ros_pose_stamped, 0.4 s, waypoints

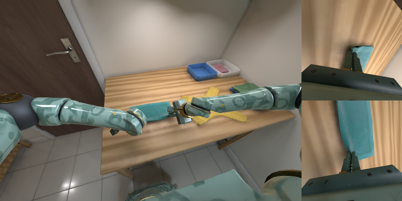R 454 -209 30, 48 24 -85, 87 1 49, 4. L 459 -6 29, 50 -1 -86, 86 1 50, 4. Base. Head -14 49. Camera 177 -20 508, 64 -16 -75, -25 -97 0
right_pose: {position: {x: 0.4538, y: -0.2094, z: 0.0300}, orientation: {x: 0.654, y: 0.703, z: 0.260, w: 0.097}}
right_gripper: {position: 0.0041}
left_pose: {position: {x: 0.4589, y: -0.0059, z: 0.0294}, orientation: {x: 0.681, y: 0.684, z: 0.181, w: 0.188}}
left_gripper: {position: 0.0039}
base: {forward: 0.0000, left: 0.0000, turn_left: 0.000}
head: {pan: -0.251, tilt: 0.851}

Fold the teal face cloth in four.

right_pose: {position: {x: 0.4535, y: -0.2102, z: 0.0285}, orientation: {x: 0.654, y: 0.703, z: 0.260, w: 0.097}}
right_gripper: {position: 0.0000}
left_pose: {position: {x: 0.4590, y: -0.0056, z: 0.0281}, orientation: {x: 0.681, y: 0.684, z: 0.181, w: 0.188}}
left_gripper: {position: 0.0000}
head: {pan: -0.252, tilt: 0.851}
